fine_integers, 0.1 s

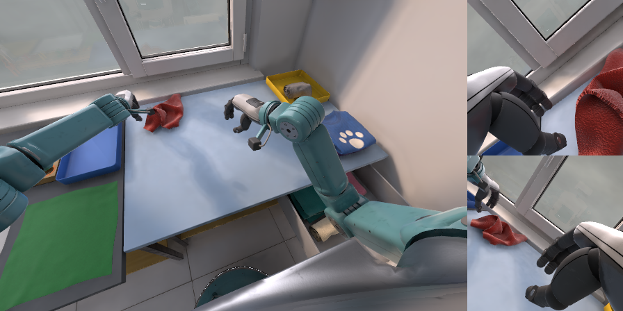R 552 -151 853, 38 24 -89, 89 16 42, 30, tips 15 25 125, 21 69 125, 4 69 125. L 805 144 777, 37 -1 -93, -92 -8 -37, 39, tips 15 -20 124, 21 -74 125, 4 -74 125. Base. Head -20 54. Camera 202 -25 1205, 55 -20 -81, -34 -94 0
55217,-15059,85298,18297,22740,6601,2983,1517,2455,12453,2102,6930,12530,421,6947,12516,80493,14443,77707,-21006,19425,-4226,3904,1521,-2016,12445,2117,-7420,12505,365,-7420,12506,0,0,0,-3507,9508

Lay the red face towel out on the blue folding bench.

55223,-15052,85258,18303,22741,6589,3021,1526,2368,12408,2101,6926,12507,398,6982,12516,80391,13502,79102,-20788,19914,-4195,3983,1506,-1954,12467,2100,-7451,12489,377,-7398,12514,1,-2,-3,-3502,9505
